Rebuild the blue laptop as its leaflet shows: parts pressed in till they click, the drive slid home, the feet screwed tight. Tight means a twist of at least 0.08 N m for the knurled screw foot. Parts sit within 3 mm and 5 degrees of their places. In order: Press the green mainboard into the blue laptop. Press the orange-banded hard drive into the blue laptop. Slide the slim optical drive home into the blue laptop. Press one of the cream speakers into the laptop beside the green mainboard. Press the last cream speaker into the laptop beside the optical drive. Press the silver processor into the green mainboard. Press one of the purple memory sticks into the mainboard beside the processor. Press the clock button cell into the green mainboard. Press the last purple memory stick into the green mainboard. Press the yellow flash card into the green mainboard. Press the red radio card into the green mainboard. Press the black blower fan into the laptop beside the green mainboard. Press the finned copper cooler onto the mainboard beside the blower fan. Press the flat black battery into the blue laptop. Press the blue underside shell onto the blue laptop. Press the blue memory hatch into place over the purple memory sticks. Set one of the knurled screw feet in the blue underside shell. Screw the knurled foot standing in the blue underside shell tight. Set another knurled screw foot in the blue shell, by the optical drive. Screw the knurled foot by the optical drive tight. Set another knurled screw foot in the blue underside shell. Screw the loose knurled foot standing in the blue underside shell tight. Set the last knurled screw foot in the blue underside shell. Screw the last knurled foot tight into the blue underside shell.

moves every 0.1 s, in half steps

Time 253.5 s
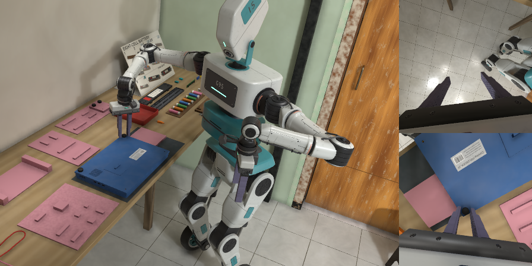C530 R439759673501600500416500446029e457682746 L559728549499600501499499600094e634671542

R500500500500390500500e498492499
R500500500499390502500
R500500500500390500500
R500500500500396500500
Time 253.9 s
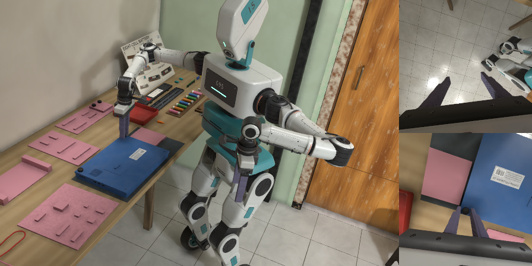C530 R439759674500600500483500401029e457681746 L559728549499600501499499600094e634671542

R500500500500420500500
R500500500500448500500
R500500500500474500500
hold
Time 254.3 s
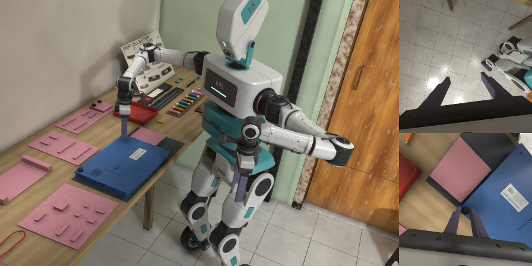C530 R439759674500600500517500401029e457681746 L559728549499600501499499600094e634671542

hold
R500500500500502500481
hold
hold
hold
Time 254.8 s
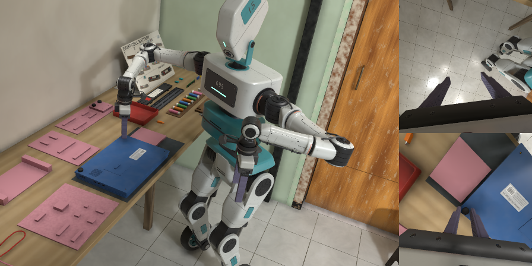C530 R439759674500600500516500401029e457681746 L559728549499600501499499600094e634671542

hold
hold
R500500500500506500500
R500500500500544500500
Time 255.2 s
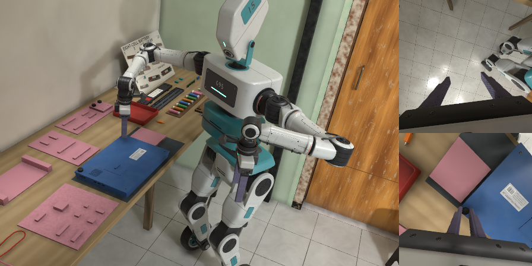C530 R439759673500600500514500401021e457681746 L559728549499600501499499600094e634671542

R500500500500584500500
R500500500500600500500
R500500500500604500500e500498500
R500500500500604500500
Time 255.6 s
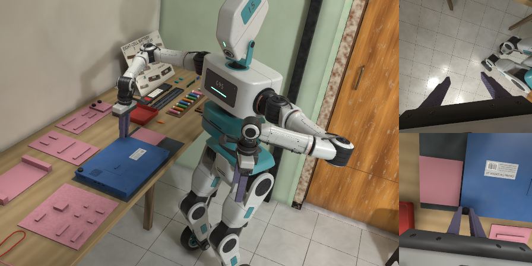C530 R439759673500600500447500415021e457681746 L559728549499600501499499600094e634671542

R500500500500604500500
R500500500500604500500
R500500500500604500500
R500500500500604500500e500500500
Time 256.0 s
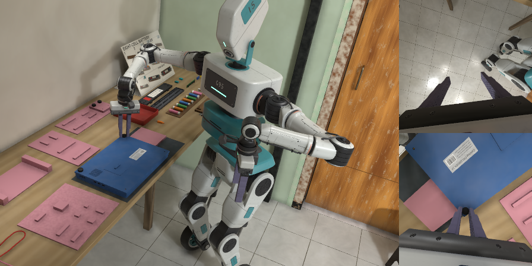C530 R439759673500600500403500478021e457682746 L559728549499600501499499600094e634671542

R500500500500604500500
R500500500500606500500
R500500500500606500500
R500500500498604499500
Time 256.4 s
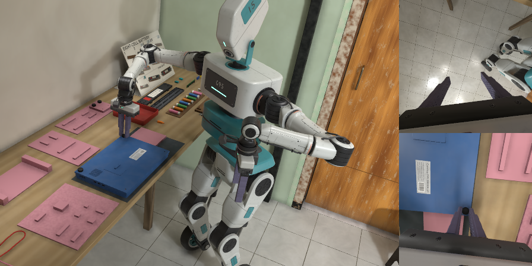C530 R439759673500600500416500554021e457682746 L559728549499600501499499600094e634671542

R500500500498604499500e500496500
R500500500501604498500
R500500500501604498500
R500500500500604500500
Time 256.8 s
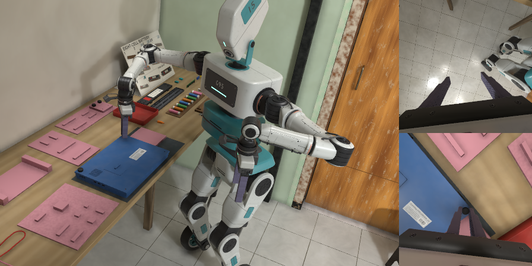C530 R439759673500600500479500598021e457682746 L559728549499600501499499600094e634671542

R500500500500604500500
R500500500500604500500
R500500500500604500500
R500500500500606500500e499498498
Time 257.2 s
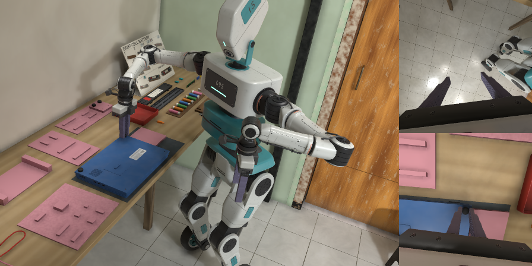C530 R439759673500600500555500584021e458684746 L559728549499600501499499600094e634671542

R500500500500606500500
R500500500500604500500
R500500500500596500500
R500500500500560500500
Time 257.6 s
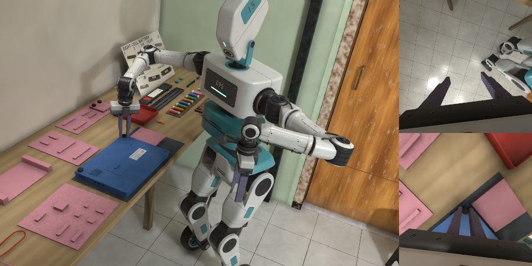C530 R439759673500600500598500521021e458684746 L559728549499600501499499600094e634671542

R500500500500522500500
hold
hold
R500500500500500500514
R500500500500500500508
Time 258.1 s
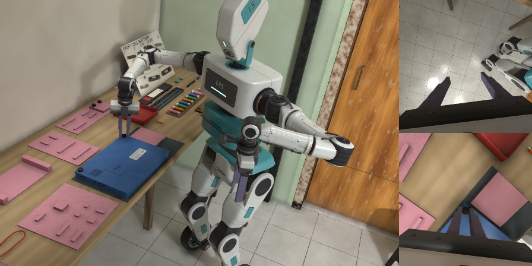C530 R439759673500600500599500512021e458684746 L559728549499600501499499600094e634671542

hold
hold
hold
hold
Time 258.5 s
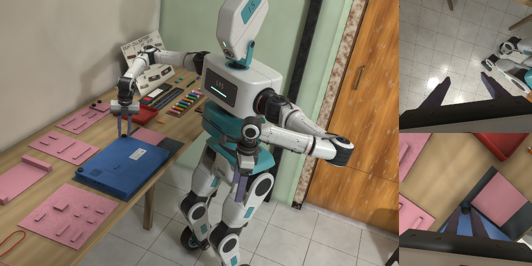C530 R439759673500600500599500512029e458684746 L559728549499600501499499600094e634671542

R500498500500492500500
R500498500500454500500
R500500500500412500500
R500500500500394500500
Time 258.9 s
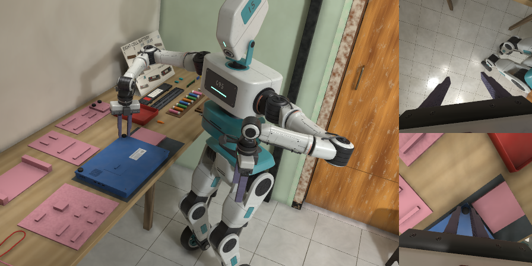C530 R439759673500600500590500545029e458684746 L559728549499600501499499600094e634671542

R500500500500390500500e498492499
R500500500500390500500
R500500500500390500500
R500502500500390500500
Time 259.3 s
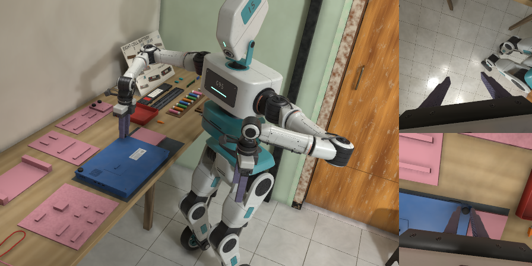C530 R439759673500600500527500596029e457683746 L559728549499600501499499600094e634671542

R500502500500390500500
R500500500500390500500
R500500500500390500500e499492502
R500500500498390499500
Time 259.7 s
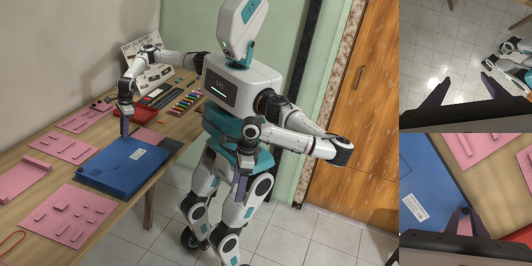C530 R439759673500600500447500585029e457682746 L559728549499600501499499600094e634671542

R500498500498390499500
R500500500500390500500
R500500500499390502500
R500500500500390500500
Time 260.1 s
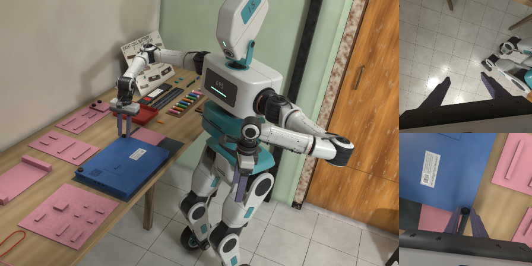C530 R439759673500600499402500517029e457682746 L559728549499600501499499600094e634671542

R500500500500390500500
R500500500500392500500e498492499
R500500500500392500500
R500500500500390500500
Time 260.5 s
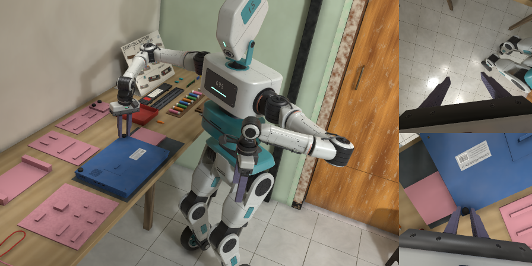C530 R439759673500600500421500439029e457681746 L559728549499600501499499600094e634671542

R500500500500390500500
R500500500500390500500
R500500500500394500500
R500500500500416500500
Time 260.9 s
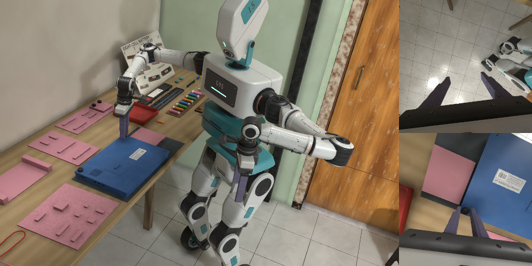C530 R439759673500600500491500400029e457681746 L559728549499600501499499600094e634671542

R500500500500444500500
R500500500500472500500
hold
hold
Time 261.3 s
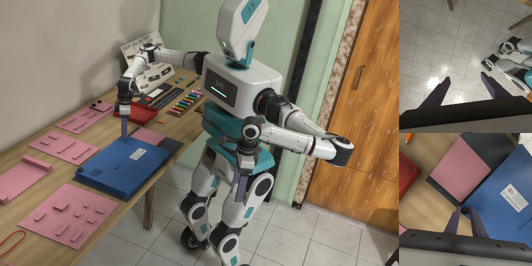C530 R439759673500600500517500401029e457681746 L559728549499600501499499600094e634671542

R500500500500500500481
hold
hold
hold
R500500500
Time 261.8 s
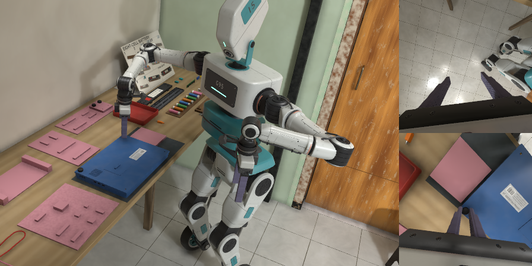C530 R439759673500600500517500401021e457681746 L559728549499600501499499600094e634671542

hold
R500500500500508500500
R500500500500544500500e499492502
R500500500500582500500
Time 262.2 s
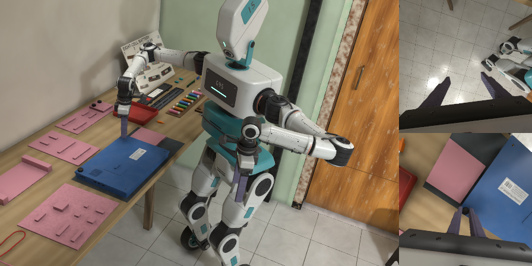C530 R439759673500600500494500400021e457680746 L559728549499600501499499600094e634671542

R500500500500600500500
R500500500500604500500
R500500500500604500500
R500500500500604500500
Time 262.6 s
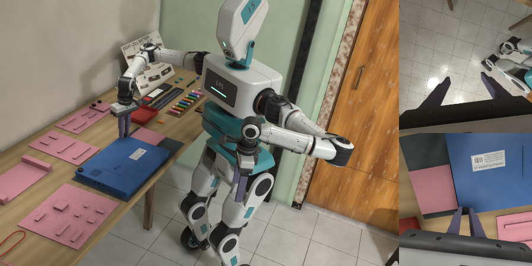C530 R439759673500600499425500433021e457681746 L559728549499600501499499600094e634671542

R500500500500606500500
R500500500501606498500
R500500500501604498500e499498498
R500500500500604500500
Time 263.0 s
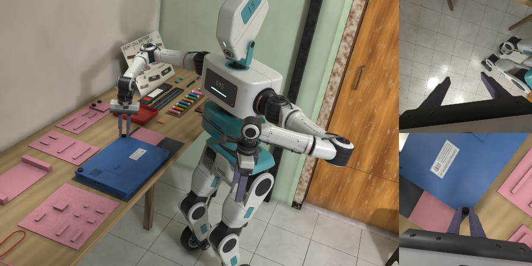C530 R439759673500600499400500507021e457682746 L559728549499600501499499600094e634671542

R500500500500604500500
R500500500500604500500
R500500500500604500500
R500500500500604500500
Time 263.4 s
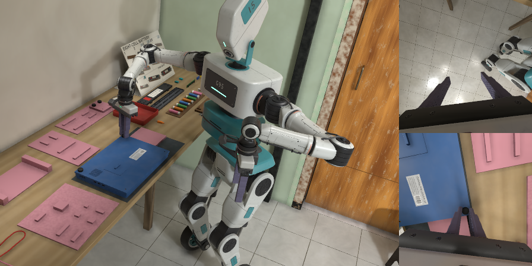C530 R439759673500600500435500576021e457682746 L559728549499600501499499600094e634671542

R500500500500604500500
R500500500500606500500e499498498
R500500500500606500500
R500500500500604500500
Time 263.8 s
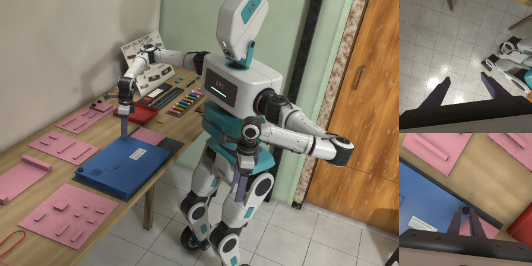C530 R439759673499600500508500600021e457683746 L559728549499600501499499600094e634671542

R500500500500604500500
R500500500500604500500
R500500500500604500500
R500500500498604499500e500496500
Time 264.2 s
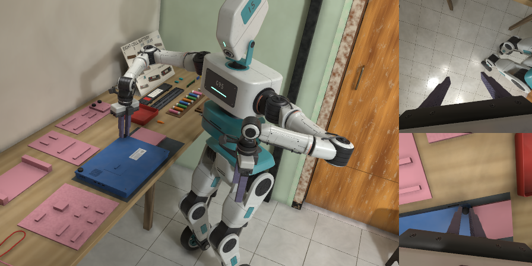C530 R439759673499600500577500564021e458684746 L559728549499600501499499600094e634671542

R500500500500604500500
R500500500500598500500
R500500500500560500500
R500500500500522500500
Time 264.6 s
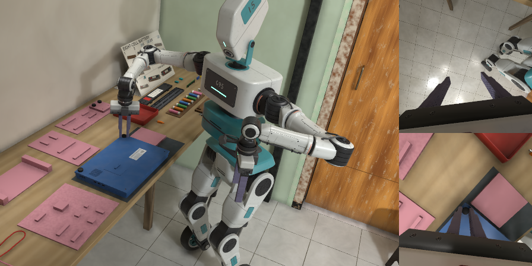C530 R439759673500600500599500513021e457684746 L559728549499600501499499600094e634671542

hold
hold
R500500500500498500514
R500500500500498500508
hold
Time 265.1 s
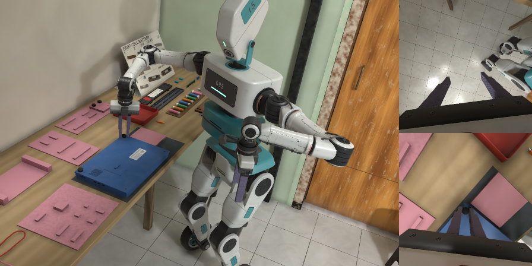C530 R439759673500600500599500513024e457684746 L559728549499600501499499600094e634671542

hold
hold
hold
R499500502500494500500
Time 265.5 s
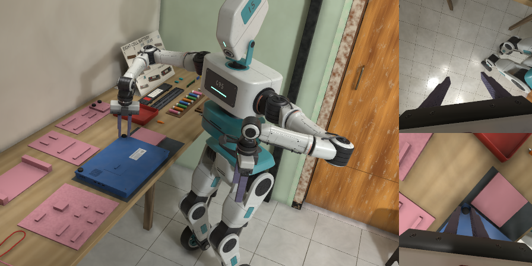C530 R439759673500600500599500513029e457684746 L559728549499600501499499600094e634671542

R499500502500454500500
R500500500500412500500
R501500498500394500500
R500500500500390500500
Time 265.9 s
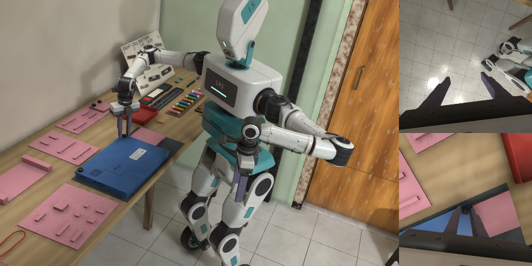C530 R439759673500600500578500563029e458684746 L559728549499600501499499600094e634671542

R500500500500390500500
R500500500500390500500e499488504
R500500500500390500500
R500498500500390500500
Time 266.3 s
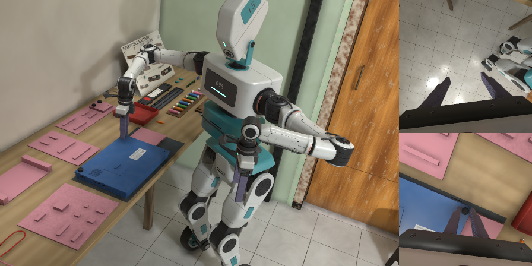C530 R439759674500600500506500600029e457682746 L559728549499600501499499600094e634671542

R500500500500390500500
R501500498498390499500
R500500500498392499500
R500500500500392500500
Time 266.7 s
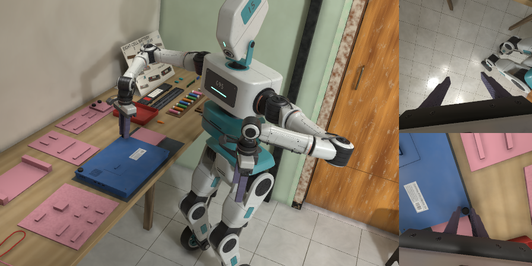C530 R439759673500600499430501571029e457682746 L559728549499600501499499600094e634671542

R500500500500390500500
R500500500500390500500
R500500500499390502500e499494498
R500500500499390502500
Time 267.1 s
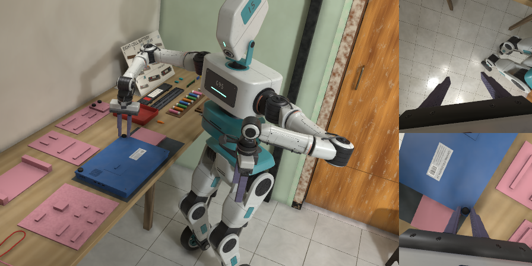C530 R439759673500600500400500496029e457682746 L559728549499600501499499600094e634671542

R500498500500390500500
R500500500500390500500
R498500499500390500500
R499500502500390500500
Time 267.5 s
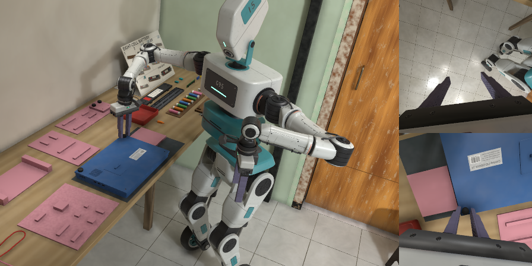C530 R439759673500600499436500423029e457681746 L559728549499600501499499600094e634671542

R500500500500390500500e498490499
R500500500500394500500
R500500500500418500500
R502500501500444500500
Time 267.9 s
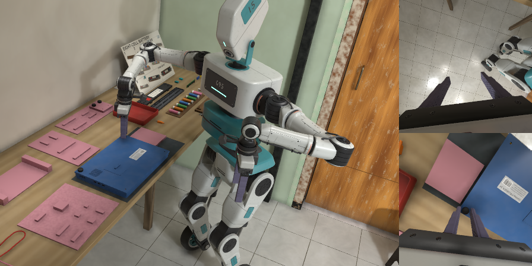C530 R439759673500600499505499400029e457680746 L559728549499600501499499600094e634671542

R500500500500472500500
R500500500500492500500
hold
R500500500500500500481
hold
